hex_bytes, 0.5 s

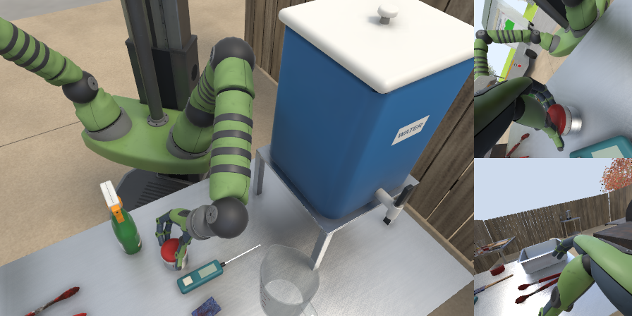R -555 641 357, 74 61 -28, -11 -30 -95, 118, tips 15 -28 141, 23 110 144, 6 110 144. L -140 759 383, -34 90 -26, 60 0 -80, 59, tips 9 -4 145, 22 -80 143, 5 -77 143. Camera 811, 1 74 67, 100 -1 0

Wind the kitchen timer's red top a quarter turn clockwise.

8018008018008008000008008008008008008008008008008098047FE87B80A8FDA04800800800800800800800800800
